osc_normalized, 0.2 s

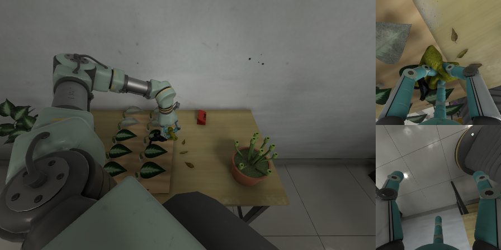R 252 -430 200, 0 0 -100, 17 99 0, 142, tips 0 -82 147, 71 41 147, -71 41 147. L 416 452 107, 0 0 -100, 64 -77 0, 10, tips 0 15 144, 4 -8 141, -15 0 143. Base. Head 40 46. Camera 85 52 699, 53 44 -72, 64 -77 0

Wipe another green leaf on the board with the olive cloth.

[0.000, 0.000, 0.000, 0.000, 0.000, 0.000, -1.00, 0.000, 0.000, 0.000, 0.000, 0.000, 0.000, 0.000, 0.000, 0.000, 0.098, -0.118, 0.158, 0.000, 0.000, 0.000, 0.53, 0.000, 0.000, 0.000, 0.000, 0.000, 0.000, 0.000, 0.000, 0.000, 0.000, 0.000, 0.000, 0.000, 0.000]
